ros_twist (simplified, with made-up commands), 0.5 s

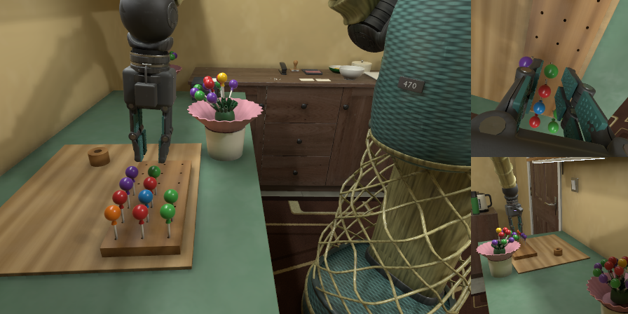R 792 -120 131, 9 -1 -100, -89 46 -8, 30. Camera 917 392 380, -46 -76 -46, -86 51 2

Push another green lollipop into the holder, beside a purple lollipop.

twist: {linear: {x: 0.001, y: 0.000, z: -0.015}, angular: {x: 0.01, y: 0.00, z: 0.01}}
gripper: {position: 0.030}
